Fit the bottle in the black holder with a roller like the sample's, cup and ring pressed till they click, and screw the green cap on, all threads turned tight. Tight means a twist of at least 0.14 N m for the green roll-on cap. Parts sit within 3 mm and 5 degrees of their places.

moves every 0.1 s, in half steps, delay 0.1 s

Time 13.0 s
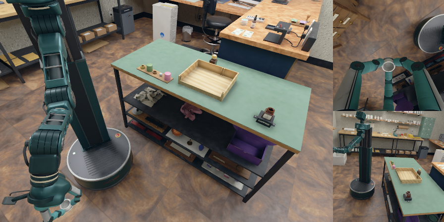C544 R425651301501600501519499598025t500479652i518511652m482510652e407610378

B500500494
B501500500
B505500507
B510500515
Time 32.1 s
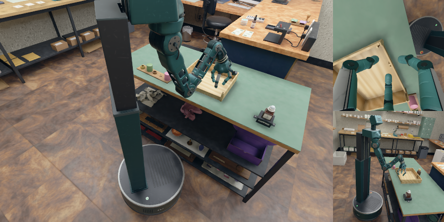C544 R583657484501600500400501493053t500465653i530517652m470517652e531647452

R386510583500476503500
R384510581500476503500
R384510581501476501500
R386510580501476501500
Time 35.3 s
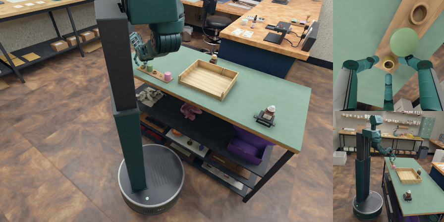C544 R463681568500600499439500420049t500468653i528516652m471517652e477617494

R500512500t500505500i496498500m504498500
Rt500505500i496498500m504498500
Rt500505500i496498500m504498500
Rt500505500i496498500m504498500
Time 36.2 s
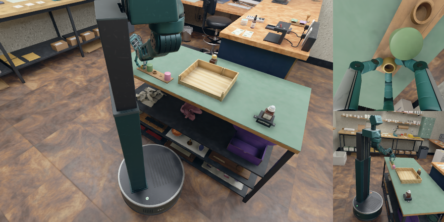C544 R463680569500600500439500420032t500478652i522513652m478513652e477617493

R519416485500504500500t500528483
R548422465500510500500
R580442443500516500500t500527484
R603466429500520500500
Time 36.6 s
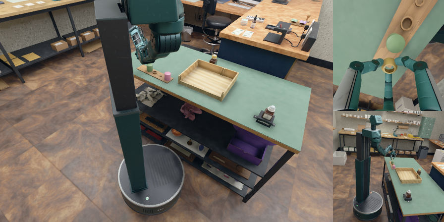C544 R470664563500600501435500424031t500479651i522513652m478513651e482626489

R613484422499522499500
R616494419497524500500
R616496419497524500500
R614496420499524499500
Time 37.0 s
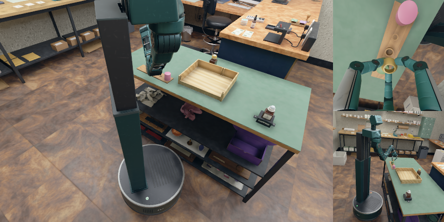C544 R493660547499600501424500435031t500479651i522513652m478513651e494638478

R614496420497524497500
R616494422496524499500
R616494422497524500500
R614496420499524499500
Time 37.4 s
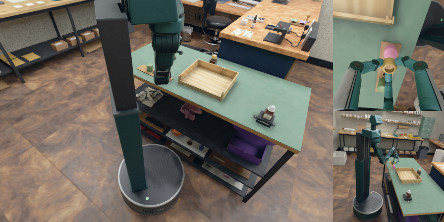C544 R517659530499600500414500449031t500479651i522513652m478513651e505644469

R616496419499524499500
R617494420499522499500
R616494422499522499500i463480474m537480474
R613496422499524499500i463480474m537480474
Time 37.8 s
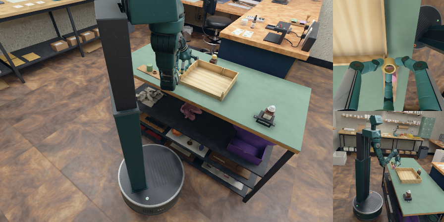C544 R542658513499600501407499464031t500479651i522513652m478513651e515647461

R613496422499524499500i463480474m537480474
R613494422499524499500i463481474m537480474
R613494422499524499500i463481474m537480474
R614494420499522499500i463481474m537481474
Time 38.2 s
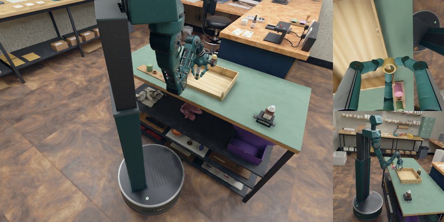C544 R566657496499600500402499482031t500479651i522513652m478513651e525647456

R614494420499522499500i463481474m537481474
R613492422499524499500i463481474m537481474
R611494423499524499500t500527485i463481474m537481474
R613494422500522497500i463481474m537481474
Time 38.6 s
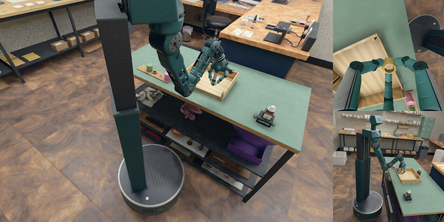C544 R590655479499600500400499499031t500479651i522513652m478513651e538644451

R613494422500522497500i463481474m537481474
R613492422499522499500i463481474m537481474
R613492422499524499500i463481474m537481474
R611494423500524497500i463481474m537481474
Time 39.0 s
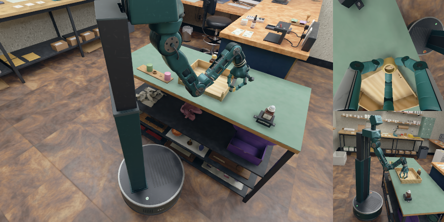C544 R614654462499600500401499515031t500479651i522513652m478513651e553638445

R611494423500522497500i463481474m537481474
R613492422499522499500i463481474m537481474
R613492425499522499500i462481474m537481474
R603494432500522497500i462482474m538481474
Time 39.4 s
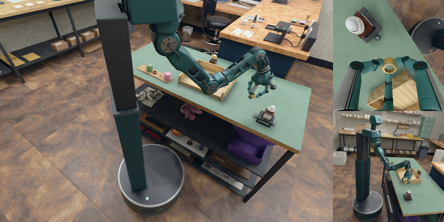C544 R638653445498600500405498532031t500479651i522513652m478513651e568625439

R590494441500520497500i462482474m538481474
R568496456500514497500i462482474m538481474
R544496473498508496500i462482473m538482473
R521498489i462482473m538482473
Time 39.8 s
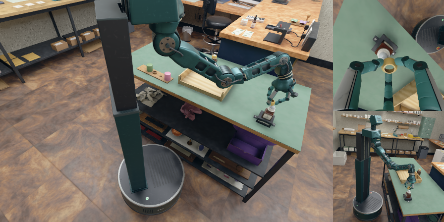C544 R655652433498600500410498543031t500479651i522513652m478513651e578613434

R507498498i462482473m538482473
Ri462482473m538482473
R500500503500500500500i462482473m538482473
Ri462482473m538482473
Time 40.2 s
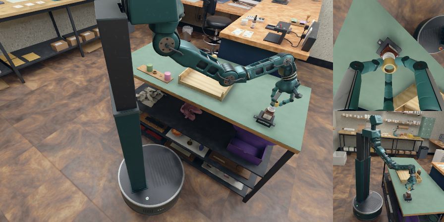C544 R657652432500600500410500544031t500479651i522512652m478513651e578612434

Ri462482473m538482473
Ri462482473m538482473
R500508500i462482473m538482473
R501518501t500526485i462482473m538482473
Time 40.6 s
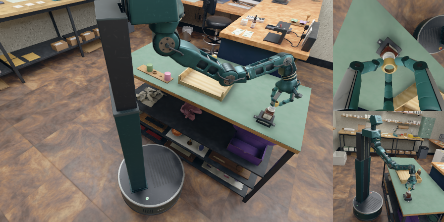C544 R657652432500600500410500544031t500479651i522512652m478513651e578612434

R501526501i462482473m538482473
R500530500500502503500i462482473m538482473
R500526500i462482473m538482473
R501518499500500500500i462482473m538482473
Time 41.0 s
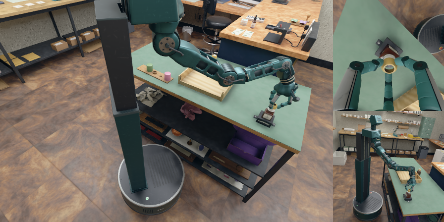C544 R657658432498600500411498545031t500479651i522512651m478513651e578612434

R500516500i462482473m538482473
R500518500i462483473m538482473
R501518501i462483473m538482473
R500518500i462482473m538482473
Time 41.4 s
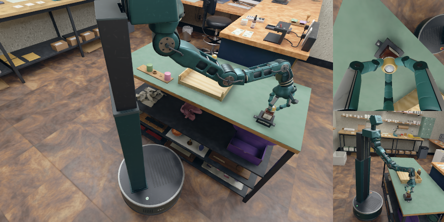C544 R657660432499600500410499544031t500479651i522513651m478513651e577613434

R500524500i462483474m538482474
R500532500i462483474m538483475
R500538500t500528484i464479475
R500544500
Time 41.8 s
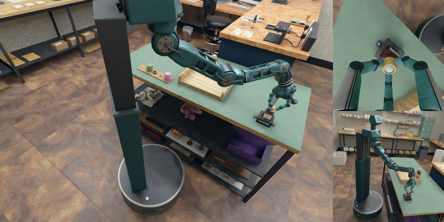C544 R657661432500600500410500544031t500479651i522512651m478513651e577613434

hold
hold
R501528501
R501516501t500521489i472484483m528484483
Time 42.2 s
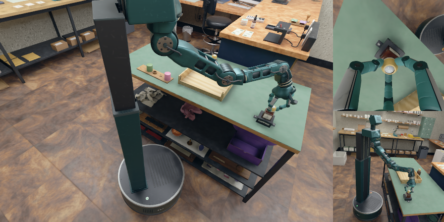C544 R657661432500600500410500544031t500479651i522513651m478513651e577613434

R501510501t500508497i489494496m511494496
R500504500t500499500i499500500m500500501
R499504501t500499500i501500500m499500500
Rt500499500m499500500
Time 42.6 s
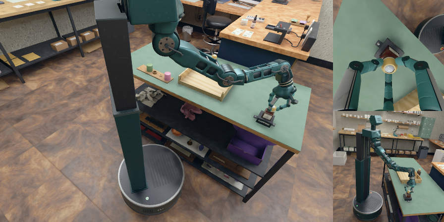C544 R657661432499600500410499544035t500477651i524514652m476514652e577613434

Rt500499500i501501500m499501500
Rt500493500i504502500m496502500
Rt500491500i505503500m494503500
Rt500492501
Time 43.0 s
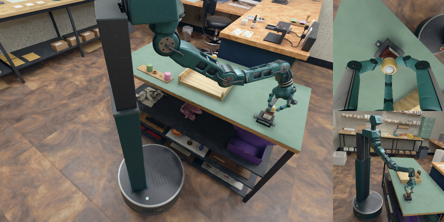C544 R657661432498600500410499544044t500471651i527515652m473516652e577614434

R500498500t500497501i502501501m499501501
R501488499t500494501i505503501m496503501
R501472499t500494500
R489458515500496500500t500495500m496502500
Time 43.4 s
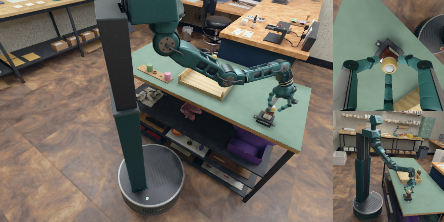C544 R657659432498600500410499544056t500464652i532518653m469518653e578613434

R472450539499492501500
R449462570499486504500
R430486594499478504500
R420506608500474506500
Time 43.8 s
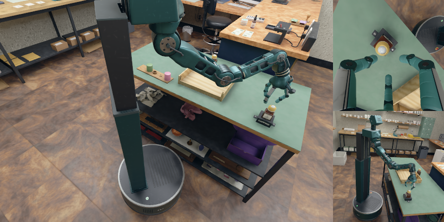C544 R645652448497600499405498533060t500462652i533519653m467519653e573619441

R417510611499476507500
R417510608499476507500
R417512608499476507500
R415510607499474507500
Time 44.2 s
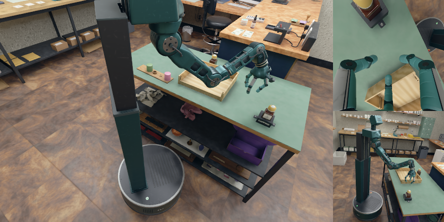C544 R629653469494600497402494517060t500462652i533519653m467519653e562627452

R414508606499474507500
R411510603499476507500
R409510601500476506500
R406508599500476506500
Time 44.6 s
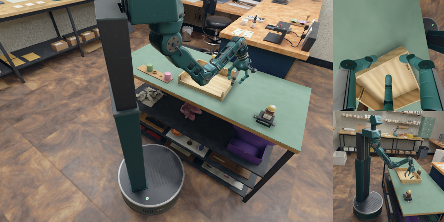C544 R610655491491599494400491499060t500462652i533519653m467519653e552631462

R405508595499476507500
R402508592499476507500
R399506589500474506500
R393506587500474506500
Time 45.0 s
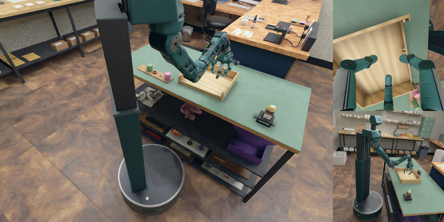C544 R589657511488599491403487481060t500462652i533519653m467519653e542633471

R392508582499476507500
R390508578499476507500
R387506575500476506500
R385508571500476506500
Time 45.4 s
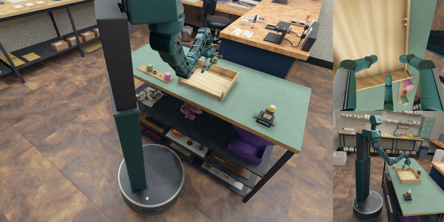C544 R565658528486598488409483463060t500462652i533519653m467519653e531633478

R381508567499476507500
R379506563499476507500
R378506559500476506500
R376508555500474506500
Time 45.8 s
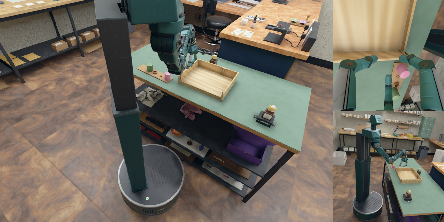C544 R539660541485598484418478448060t500462652i533519653m467519653e519631485

R375508551499474507500
R373508546499476507500
R372508545500476506500
R370510541500476506500
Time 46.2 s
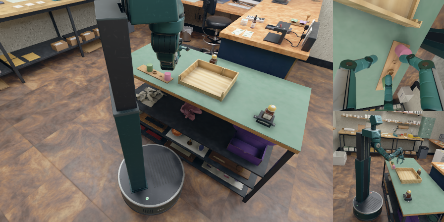C544 R512662551484597480430474433060t500462652i533519653m467519653e506627491

R371510539500476506500
R378508535500478506500
R391508530500480506500
R416506523500484506500
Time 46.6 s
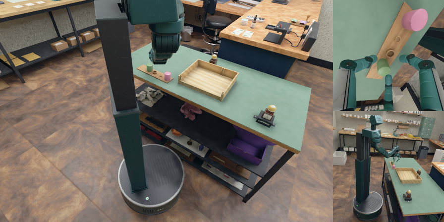C544 R486664559484596476443472423060t500462652i533519653m467519653e494620496

R443504515502490504500
R469502507501494501500
hold
R499500501
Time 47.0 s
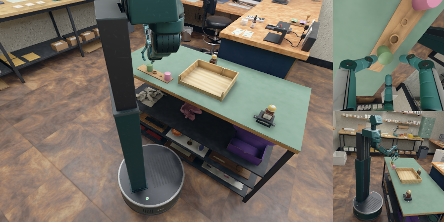C544 R477664561485596475448471420060t500462652i533519653m467519653e490617497

hold
hold
R501508499
R501522499
R501540499499500501500
